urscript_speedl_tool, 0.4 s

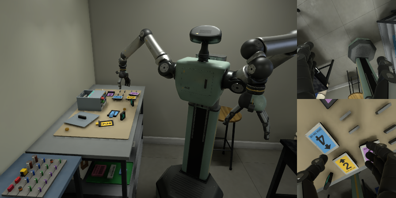R -221 594 1730, 2 100 0, 57 -1 82, 80, tips 0 -50 145, 23 48 147, 0 48 147, -23 48 147. L 389 388 661, 0 100 0, -83 0 55, 126, tips 0 76 145, 23 -74 147, 0 -74 147, -23 -74 147. Base. Camera 718, 1 39 92, 100 -2 0

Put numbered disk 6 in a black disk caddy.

speedl(in_tool([-0.093, 0.183, 0.114, 0.01, 0.03, -0.55]), a=5) # right
rq_move(91) # right
set_thumb([0.000, 0.000, 0.000]) # right
set_index([0.000, 0.000, 0.000]) # right
set_middle([0.000, 0.000, 0.000]) # right
set_ring([0.000, 0.000, 0.000]) # right
speedl(in_tool([0.001, 0.000, 0.000, 0.00, 0.00, 0.00]), a=5) # left
rq_move(0) # left
set_thumb([0.000, 0.000, 0.000]) # left
set_index([0.000, 0.000, 0.000]) # left
set_middle([0.000, 0.000, 0.000]) # left
set_ring([0.000, 0.000, 0.000]) # left
set_base([0.000, 0.000, 0.000])
